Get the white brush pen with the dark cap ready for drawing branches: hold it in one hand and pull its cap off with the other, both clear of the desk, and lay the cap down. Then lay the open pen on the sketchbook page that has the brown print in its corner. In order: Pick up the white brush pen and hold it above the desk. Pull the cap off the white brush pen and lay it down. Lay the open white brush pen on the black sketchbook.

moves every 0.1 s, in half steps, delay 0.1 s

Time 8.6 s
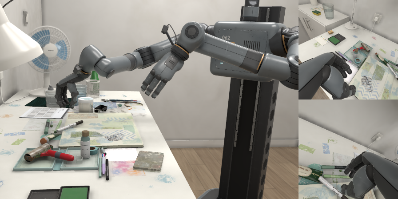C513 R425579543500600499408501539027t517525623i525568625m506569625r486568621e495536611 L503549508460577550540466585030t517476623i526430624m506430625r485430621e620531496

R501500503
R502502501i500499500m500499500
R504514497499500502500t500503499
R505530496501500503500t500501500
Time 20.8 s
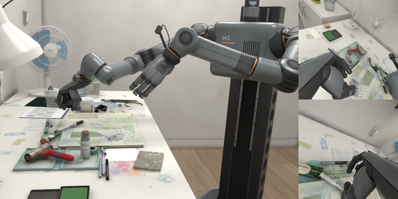C513 R427585543500600500412500547011t517526607i526564608m506544574r487540566e496539610 L493548508448562559537455581030t517476623i526430624m506430625r485430621e615535500

R500528500
R502546501i500501500
R502556501
R500556500
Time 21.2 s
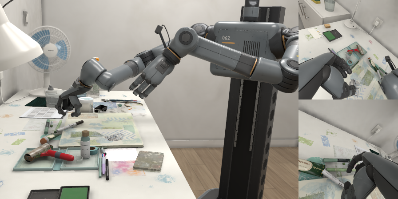C513 R427592543500600500412500547012t517527608i526566609m506544575r487540567e498540609 L493548508448562559537455581030t517476623i526430624m506430625r485430621e615535500

R500548500
R502536501
R502526501
R500516500
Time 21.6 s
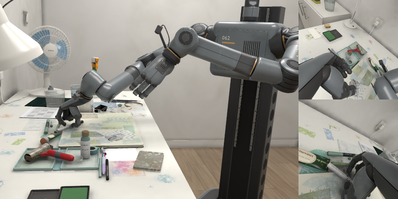C513 R427601543500600500412500547012t517527608i526566609m506544575r487540567e500544607 L493548508448562559537455581030t517476623i526430624m506430625r485430621e615535500

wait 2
R500502500t500499500
hold
Rt500504500i499495500
hold
Ri499495500
